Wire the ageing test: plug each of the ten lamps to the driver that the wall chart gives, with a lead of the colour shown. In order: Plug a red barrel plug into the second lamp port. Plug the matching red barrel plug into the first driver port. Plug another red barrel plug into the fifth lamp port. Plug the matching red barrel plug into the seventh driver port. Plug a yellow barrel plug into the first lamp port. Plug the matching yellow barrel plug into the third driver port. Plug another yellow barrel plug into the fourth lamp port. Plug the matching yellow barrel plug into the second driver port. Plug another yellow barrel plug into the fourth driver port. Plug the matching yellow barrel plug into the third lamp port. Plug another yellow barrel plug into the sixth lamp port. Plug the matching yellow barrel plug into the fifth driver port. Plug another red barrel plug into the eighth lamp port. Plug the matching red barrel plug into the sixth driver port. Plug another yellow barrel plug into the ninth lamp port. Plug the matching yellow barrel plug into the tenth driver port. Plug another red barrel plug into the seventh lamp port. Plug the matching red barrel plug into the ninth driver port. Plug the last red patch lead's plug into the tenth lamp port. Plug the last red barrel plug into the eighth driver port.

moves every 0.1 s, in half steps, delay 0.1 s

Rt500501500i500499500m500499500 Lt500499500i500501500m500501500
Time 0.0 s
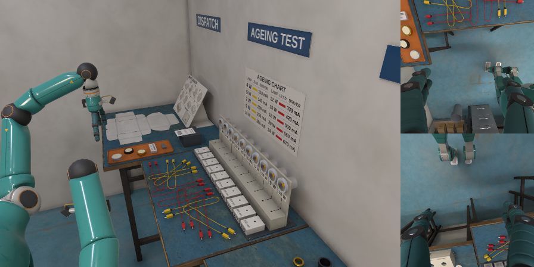C527 R422664397500600499482501598126t500425646i512574647m488574647e446635333 L394624504500600500517500401126t500575645i512426647m488426647e330598483

R500498500t500509500i500491500m500491500 L500498500t500495500i500505500m500505500
R500496500t500512500i500488500m500488500e500488498 L500496500i500505500m500505500
R500494500t500511500i500489500m500489500e497482495 L500496500t500495500i500505500m500505500
Rt500508499i500490499m500490499 L500498500t500496500i500504500m500504500
Rt500507500i500489500m500489500 Lt500496500i500505500m500505500
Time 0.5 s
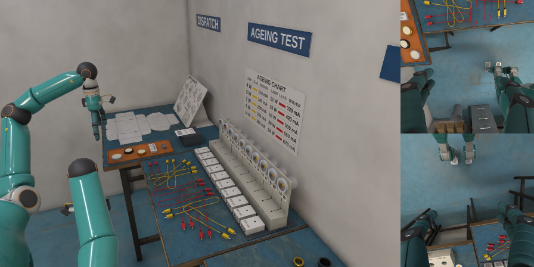C527 R422663397500600499482501598109t500436646i512562647m488562647e446632332 L394623504500600500517500401121t500570646i512431647m488431647e330598482

Rt500506500i500489500m500489500 Li500504500m500504500
Rt500506500i500488500m500488500 Lt500497500i500504500m500504500
Rt500507500i500489500m500489500 Lt500497500i500504500m500504500
Rt500508500i500489500m500489500 Lt500497500i500504500m500504500
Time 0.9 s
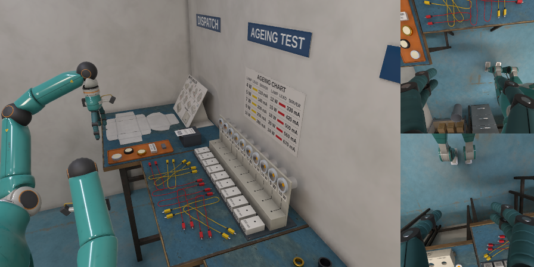C527 R422663397500600499482501598088t500444646i512549647m488549647e446632332 L394623503500600500517500401112t500566646i512437647m488437647e330598482

Rt500508500i500488500m500488500 Lt500497500i500504500m500504500 B501501501
Rt500509500i500488500m500488500 Lt500497500i500504500m500504500 B502504502
Rt500509500i500488500m500488500 Lt500497500i500504500m500504500 B503507503
Rt500509500i500488500m500488500 Lt500497500i500504500m500504500 B504509503
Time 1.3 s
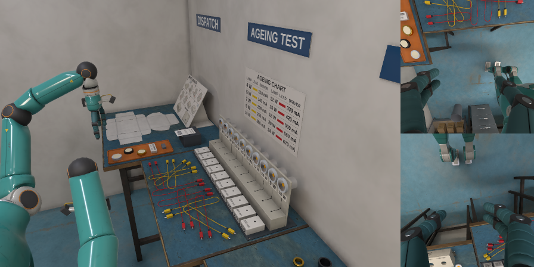C527 R423663397500600499482501598065t500453646i512536647m488536647e446632333 L394623504500600500517500402103t500562646i512442647m488442647e330598483

Rt500511500i500488500m500488500 Lt500497500i500504500m500504500 B506512505
Rt500512500i500494500m500494500 Lt500497500i500504500m500504500 B507514506
Rt500512500i500495500m500495500 Lt500497500i500504500m500504500 B508517507
Rt500513500 Lt500496500i500504500m500504500 B509519508
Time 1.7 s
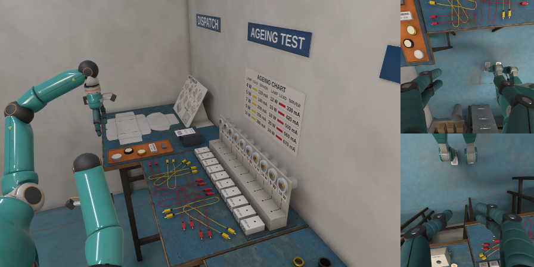C527 R424663404500600499481501598040t500466646i512523647m488523647e448632340 L393623510500600500519500402095t500558646i512446647m488446647e330598488

Rt500503499i500495499m500495499 Lt500496500i500505500m500505500 B510522510
Rt500509497i500491497m500491497 Lt500496500i500505500m500505500 B511524511
Rt500503499i500498499m500498499 Lt500496500i500505500m500505500 B512526511
Rt500509498i500496499m500496499 Lt500496500i500505500m500505500 B513528512
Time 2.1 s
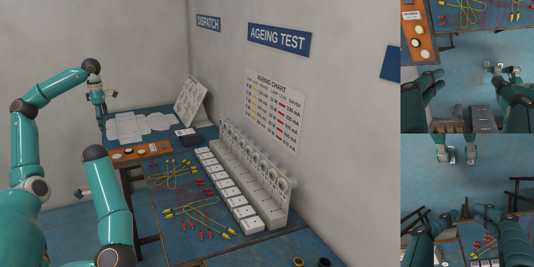C527 R425663416500600499478501598025t500476645i512518646m488518646e451632353 L392623522500600500521500402085t500554646i512451647m488451647e329598498

Rt500500501i500504501m500504501 Lt500496500i500505500m500505500 B514530513
Ri500504501m500504501 Lt500496500i500505500m500505500 B515531513
Lt500496500i500505500m500505500 B516533514
Lt500496500i500505500m500505500 B517535515
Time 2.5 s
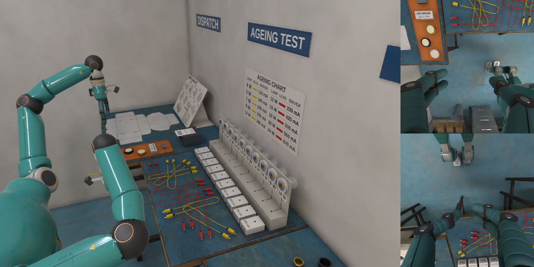C527 R426663433500600499474501597021t500480645i512518646m488518646e455632370 L389623537500600500525500403075t500549646i512457647m488457647e327598511

Lt500496500i500505500m500505500 B517536516
Lt500496500i500505500m500505500 B517537516
Lt500496500i500505500m500505500 B518538516
Lt500495500i500505500m500505500 B518539517
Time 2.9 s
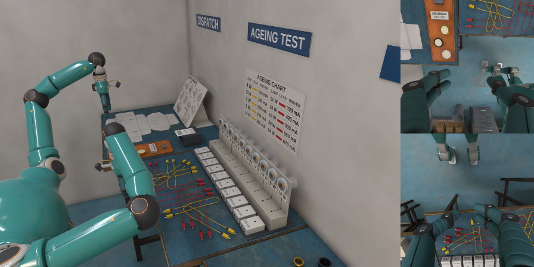C527 R427663452500600499470501596024t500479645i512520646m488520646e459632393 L386623554500600500529500404066t500545646i512462647m488462647e325598527

Lt500495500i500505500m500505500 B518540517
Lt500495500i500505500m500505500 B519541517
Lt500495500i500505500m500505500 B519541517
Lt500495500i500505500m500505500 B519540518
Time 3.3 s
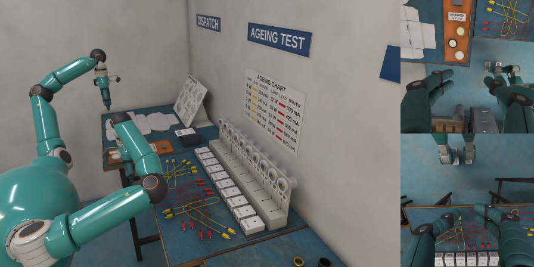C527 R427663477500600499465501594024t500479645i512520646m488520646e462632417 L380623577500600500534500406054t500539646i512468647m488468647e321598545

Lt500495500i500505500m500505500 B519540518
Lt500495500i500505500m500505500 B519540517
Lt500494500i500505500m500505500 B518540517
Lt500494500i500505500m500505500 B518539517
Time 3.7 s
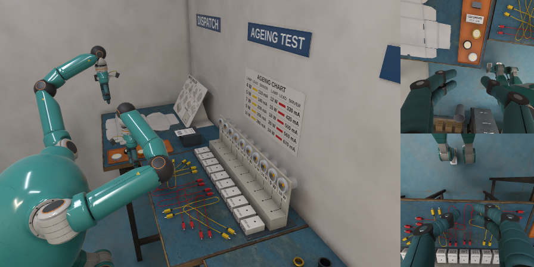C527 R426663501500600499460501592024t500479645i512520646m488520646e463632443 L374623598500600500539500408043t500533646i512474647m488474647e316598562

Lt500494500i500505500m500505500 B518538517
Lt500494500i500505500m500505500 B518537516
Lt500494500i500505500m500505500 B517537515
Lt500494500i500505500m500505500 B516535515
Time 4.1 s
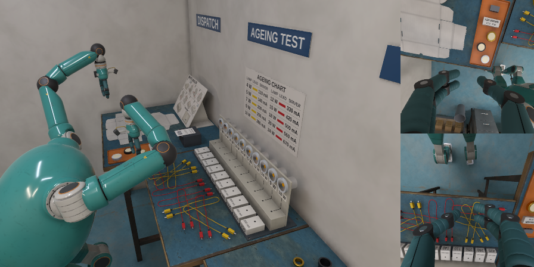C527 R423663523500600499456501590024t500479645i512520646m488520646e464632467 L366623617500600500544500410030t500526646i512479647m488479647e311598579

Lt500494500i500506500m500506500 B515534515
Lt500494500i500506500m500506500 B515532514
Lt500494500i500506500m500506500 B514530513
Lt500494500i500506500m500506500 B514528512
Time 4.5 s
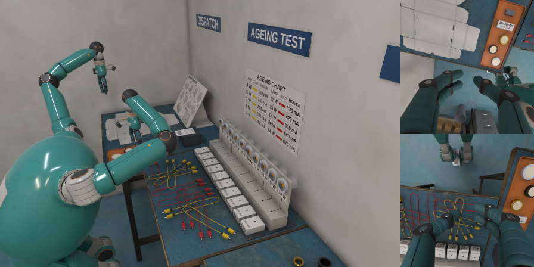C527 R420663542500600499452501588024t500479645i512520646m488520646e463632488 L359623634500600500548500412016t500519646i512486647m488486647e305598594

Lt500494500i500506500m500506500 B513526511
Lt500494500i500506500m500506500 B511524510
Lt500494500i500506500m500506500 B510522509
Lt500494500 B509519508
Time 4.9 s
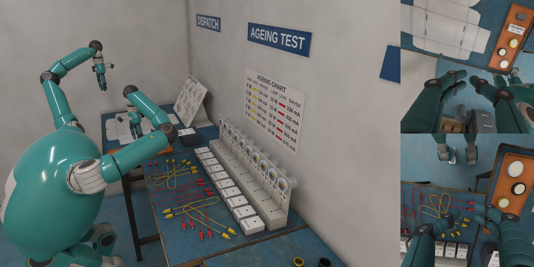C527 R417663558500600499449501586024t500479645i512520646m488520646e462632505 L353623647500600500551500414003t500512646i512492647m488492647e301598605

Lt500496499i500503499m500503499 B508517508
Lt500491496i500507497m500507497 B507515507
Lt500489495i500508496m500508496 B506512505
Lt500485492i500511494m500511494 B505509504
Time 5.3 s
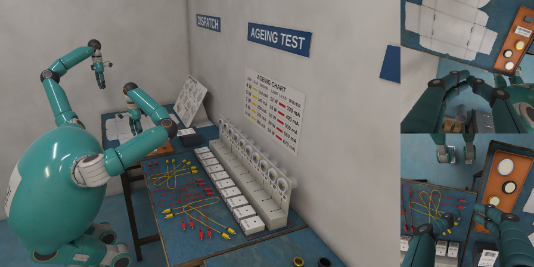C527 R415663568500600499447501585024t500479645i512520646m488520646e461632516 L349623656500600500553500415000t500506645i512496647m488496647e297598612

Lt500492496i500506497m500506497 B503507503
Lt500498499i500502499m500502499 B502504502
Lt500501500i500501500m500501500
Li500501500m500501500
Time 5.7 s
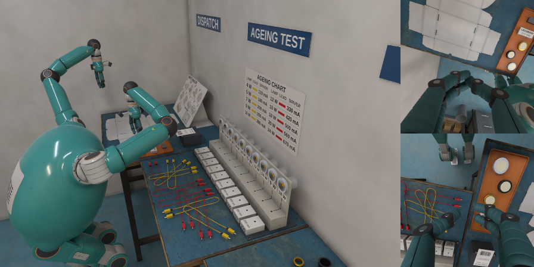C527 R414663571500600499446501584024t500479645i512520646m488520646e460632520 L347623659500600500554500416000t500504644i512498646m488498646e296598615

Li500501500m500501500
Lt500498499
hold
hold
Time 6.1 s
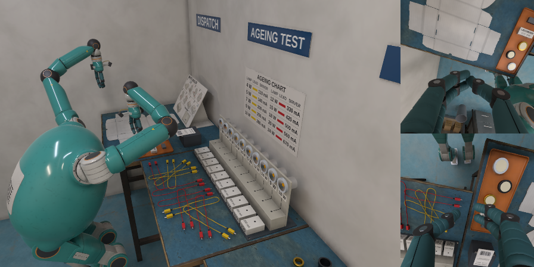C527 R414663571500600499446501584024t500479645i512520646m488520646e460632520 L347623659500600500554500416000t500506645i512497646m488497646e296598615

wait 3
R500494500 L500496500
R500482500e496492503 L498484498e494498513
R498468500e494480501 L498466498e492490520
R498454500502500498500e492464500 L498454498502500498500e493474516
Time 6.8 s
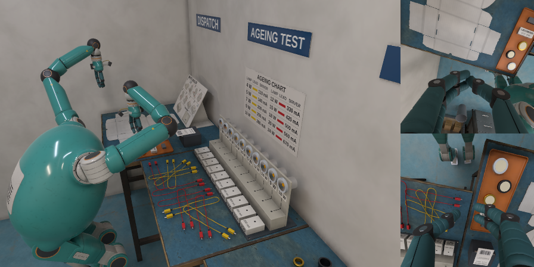C527 R414661571500600499446501584024t500479645i512520646m488520646e460632521 L347622659500600500554500416000t500506645i512497646m488497646e296598616

R500446498e489458498 L498446498e499462506
R500446498e489456496 L498444498e500456502
R500450498e489454494 L500450498e498454500
R498454500e490454492 L500456500e494456501
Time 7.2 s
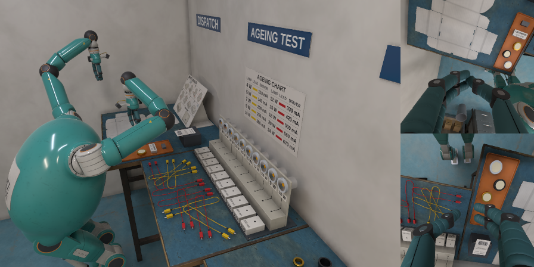C527 R414650571501600500446501584024t500479645i512520646m488520646e458623520 L346610658501600501554500416000t500506645i512497646m488497646e295590618

R498456500e488454490 L498456500502500498500e492456502
R498456500502500498500e488454490 L498456498e492456502
R500458500e487456488 L500458498e494456501
R500462500500500500500e485458487 L500462500e498454500
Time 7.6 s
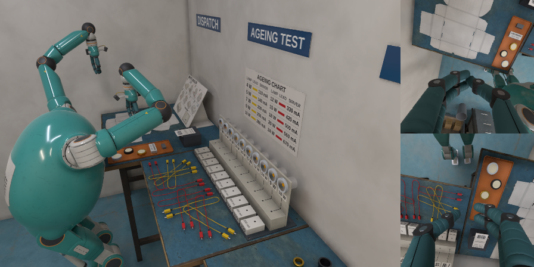C527 R413640571502600500446501584024t500479645i512520646m488520646e455612518 L346600658502600502554500416000t500506645i512497646m488497646e294580618

R500466500e485462485 L500464502e499452496
R502474502498500502500e485470485 L503474504498500502500e501452494
R504490501498500502500e485484485 L507490505e501458496
R504504501498500502500e493502493 L507504505498500502500e502480500
